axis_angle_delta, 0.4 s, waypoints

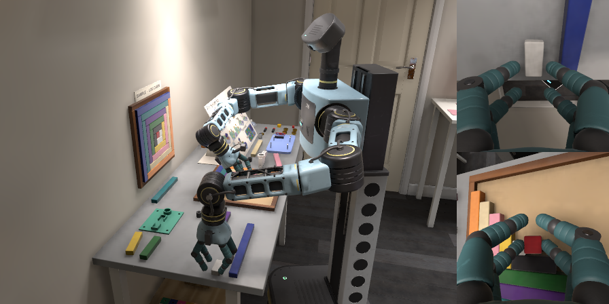R 337 5 60, -62 -6 -78, 29 91 -30, 8, tips 19 -13 130, 19 11 129, -19 18 131, -19 -18 131. L 457 475 38, 0 0 -100, -95 32 0, 29, tips 18 22 131, 19 -22 131, -19 -22 131, -19 22 131. Base. Camera 442 1252 675, -3 -92 -38, -100 4 -1

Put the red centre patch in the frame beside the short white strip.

right position: 0.3 -0.2 -1.7; rotation: 0.48 0.85 -0.21 4.9; gripper: 0.8; thumb: 0.0 0.1 0.0; index: 0.0 0.0 0.0; middle: 0.0 -0.7 -0.2; ring: 0.0 0.7 -0.2
left position: -0.1 -0.1 -2.0; rotation: 0.85 0.52 -0.11 0.1; gripper: 2.9; thumb: 0.0 0.0 0.0; index: 0.0 0.0 0.0; middle: 0.0 0.1 0.0; ring: 0.0 -0.1 0.0
base: 0.0 0.0 0.0
